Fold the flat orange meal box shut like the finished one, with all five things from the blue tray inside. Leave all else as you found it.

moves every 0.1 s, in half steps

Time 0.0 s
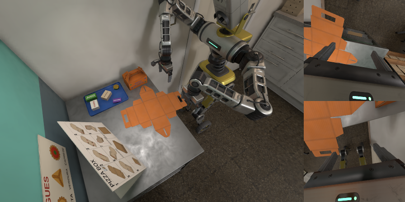C556 R520688432500600500451500587110e523587487 L552677362500600500549500413110e615639331

hold
B501500503
B503500510
B506500520
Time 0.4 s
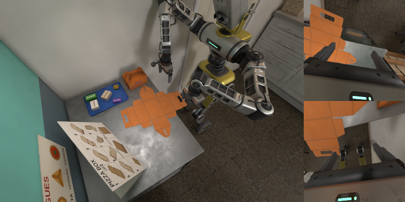C556 R520688429500600500450500586110e522587486 L553677360500600500550500414110e616639331

B508500530
R500500498 B511500539
L502500498 B514501547
B516501554
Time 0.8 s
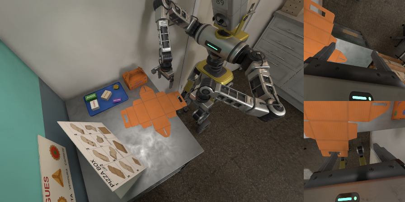C556 R520688414500600500439500579110e515587472 L562677349500600500561500421110e627639329

B517501561
R502500500 B519501567
B521501572
L502500500 B522502576
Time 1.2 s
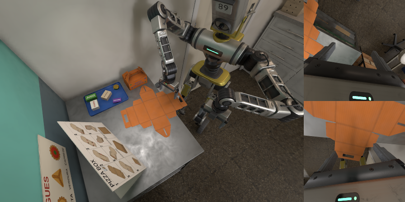C556 R524688389500600500423500564110e507587446 L579677335500600500577500436110e646639329

R500500498 B522502578
L502500500 B522502578
B522501577
B522501576
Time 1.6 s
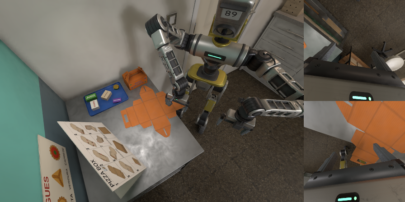C556 R536688363500600500410500544110e506587414 L601677323500600500590500456110e668639333

B521502574
B519502570
B518501564
B516501557
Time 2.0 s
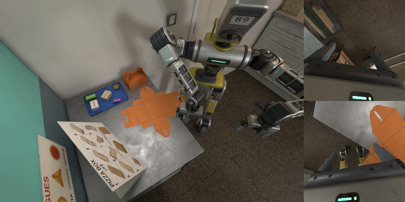C556 R550688343500600500403500524110e511587385 L623677318500600500597500476110e687639342

L498500500 B514501550
B512500542
R498500502 L498500500 B510500534
B507500525
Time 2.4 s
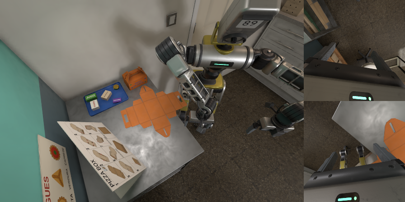C556 R560688333500600500401500512110e517587368 L636677317500600500599500488110e697639349

B504500515
hold
L498498500
R498500500
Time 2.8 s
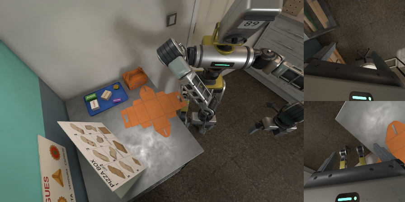C556 R562688332500600500401500511110e518587365 L637677317500600500599500490110e699639351

hold
hold
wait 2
R500498498500498498500
R501496496499496496500
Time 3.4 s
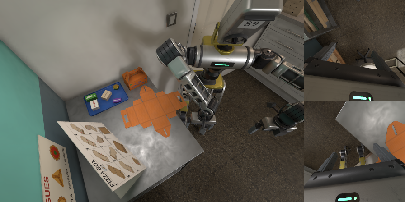C556 R562688331501600500400501510110e517587366 L637677317500600500599500490110e699639351

R501496492501494494500e477514498
R500494488501490492500e465522498
R497490482500488490500e457526500
R492488479498488488500e452530503
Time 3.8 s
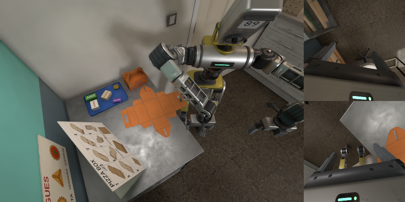C556 R561686328508600500400508502110e510592365 L637677317500600500599500490110e699639351

R485488476497488486500e445536508
R477486474495486485500e439542513
R466484470493486485500e434546518
R451486466493488485500e431552525
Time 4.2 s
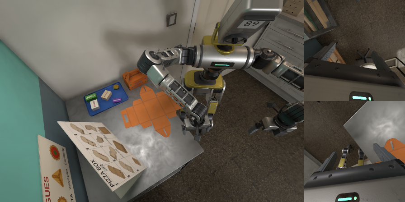C556 R555683322519598497402519491110e497601368 L637677317500600500599500490110e699639351

R437488467492490487500e432556531
R421490470490492490500e432558541
R402494473488494492500e434560551
R385500483489496494500e438558560
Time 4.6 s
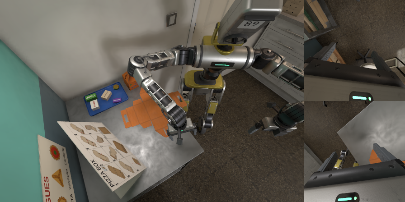C556 R535681316527596491405526484110e482614377 L637677317500600500599500490110e699639351

R369504494491498496500e442558570
R355510506492500499500e449558575
R344514525492502503500e456554581
R337516542495504507500e463546588
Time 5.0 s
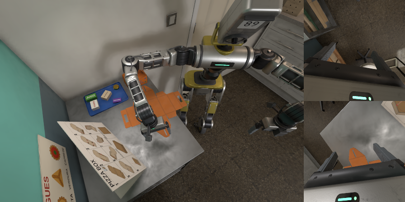C556 R502683319527595485405524483110e470626394 L637677317500600500599500490110e699639351

R334516561498506511500e472534591
R336516581500508512500e479524595
R343514596503508514500e487518596
R354508610506508513500
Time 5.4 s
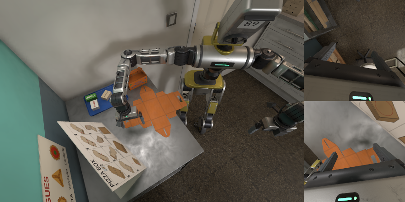C556 R466687338518597485402516488110e466632416 L637677317500600500599500490110e699639351

R365502618508508513500
R378496624508508513500e507502582 Le500500498
R397490625510508512500e512492575 Le500500498
R413486622512506512500
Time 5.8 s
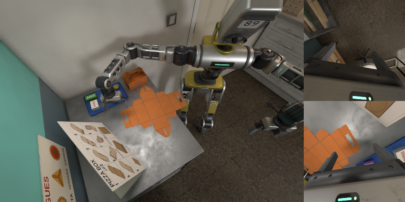C556 R441685367508599491400508495110e467633435 L637677317500600500599500489110e699639351

R427482613512506510500
R443480600510506508500
R457482585508506509500
R468484569507504507500e512486530
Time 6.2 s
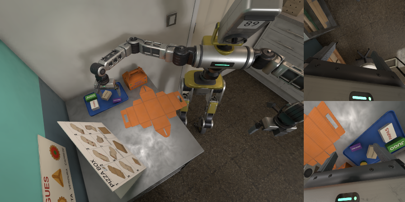C556 R429681388501600497400501500110e471632446 L637677317500600500599500490110e699639351

R477488551507502505500e510484523
R487492531
R494496513
hold
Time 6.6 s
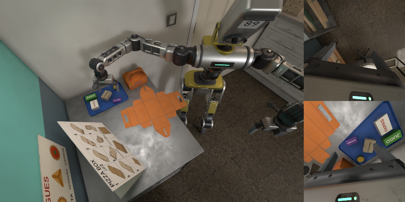C556 R426679394500600500400500500110e472630450 L637677317500600500599500490110e699639351

hold
R496504503502502500460 L496500503500498500460
R479514516502506500460 L476504515501490506460
R457528532500512500478 L451510531502478512460
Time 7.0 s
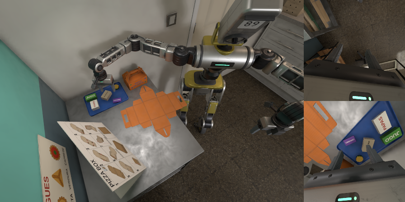C556 R423682396500600500400500504068e472630449 L634677319497600500600503495070e698639351

R440544548500524500500 L429514546504460520470
R431554555500532500500 L414516552507446527500
R443554545500526500500 L414516552512442530500
R463546529500516502500 L420514549516440530500
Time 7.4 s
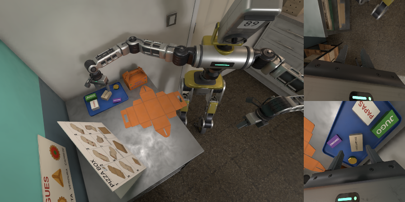C556 R410693407501600500403501523068e471631446 L615681331477597502591521535040e696644349

R482530513 L423512547522440529500
R493514505500502500500 L425512546524440530500
L427512546526442530500
L427512544530444529500
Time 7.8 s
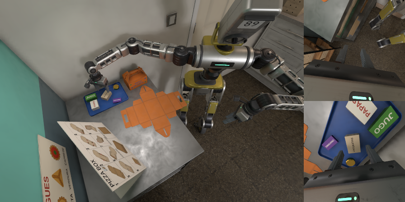C556 R409696408501600500403500525068e470631444 L599683341455589504560527575040e693651349

L427514544534446530500
L425520546536448530500
L426534548538450528500
L429546546539456525500e475564517
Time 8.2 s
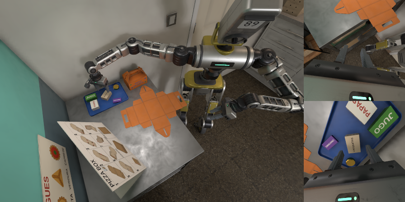C556 R409696408500600500403500525068e470631444 L582690351435576506522511597040e689663351

L451550531530468519500
L476548515518480511500
L492530503509490506500
L498510500
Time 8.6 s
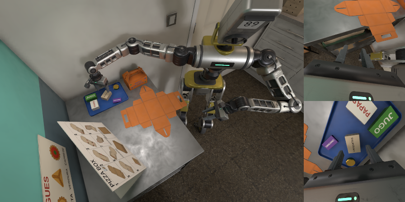C556 R409696408500600500403500525068e470631444 L577698355428569506508500600040e687672356

hold
hold
R502520498500510500500
R505540495500516500500
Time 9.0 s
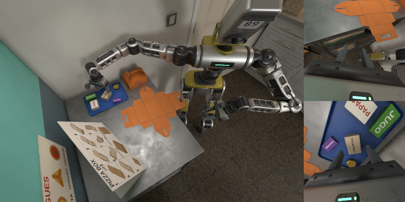C556 R409699408500600500404500529068e470632444 L577697355428569506508500600040e687672356

R503550495500512500500
R502550498500506500500
R500542500
R500528500500502502495
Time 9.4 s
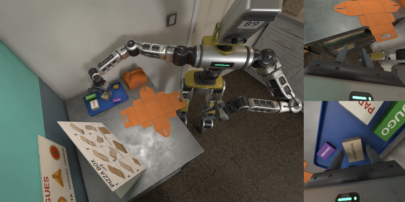C556 R409709407500600501406500534068e469633442 L577697355428569506508500600040e687672356

R500514500
R502504500500500500495
hold
R500498500500500500495
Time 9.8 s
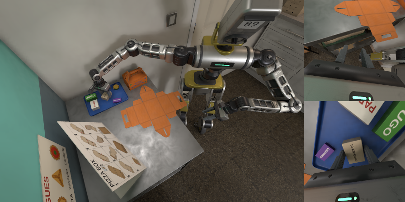C556 R410710407500600501406500534053e469633441 L577697355428569506508500600040e687672356

hold
R500500500500500500495
hold
R500500500500500500495
hold
hold
R500500500500500500505
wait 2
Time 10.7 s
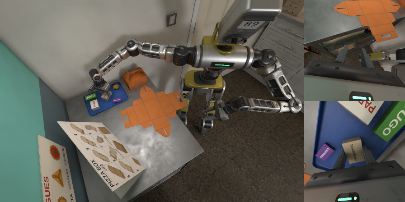C556 R409710407500600501406500534049e469633442 L577697355428569506508500600040e687672356

R500466500
R506432497500498498500
R533422480500490498500
R565432457500482500500e515490540
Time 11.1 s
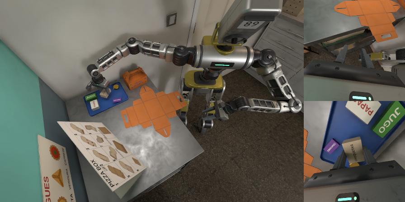C556 R413698405501600500405500531049e471631446 L577697355428569506508500600040e687672356

R591456441500476500500e515496536
R607482431500474500500e511500524
R618498432500470500500
R623502439500466498500
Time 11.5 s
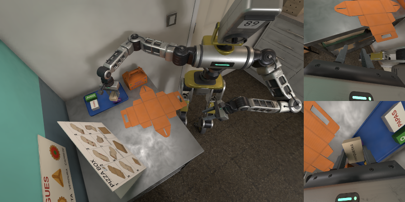C556 R435692391499600501401499511049e473630452 L577697355428569506508500600040e687672356

R629502448499464496500
R632502457500464498500
R634502467500466498500e500502498
R636506475500468498500e495510493
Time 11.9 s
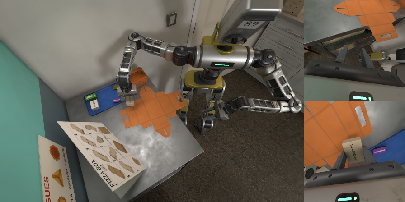C556 R464692381499600500401499484049e474629452 L577698355428569506508500600040e687673356

R634518479500470498500
R625534481500474498500
R590554490502482498500
R552560495501490496500
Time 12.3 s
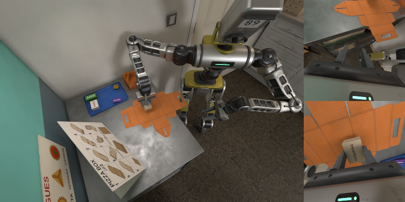C556 R489699378499600501406499466049e470630446 L577698354428569506508500600040e687672356

R524544498499494496500
R508520499
R502506500
hold
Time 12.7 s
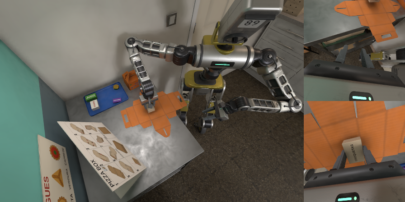C556 R492705377500600500407500463049e469630443 L577697355428569506508500600040e687672356

R500500500
hold
R502502500
R504516499
R506528499
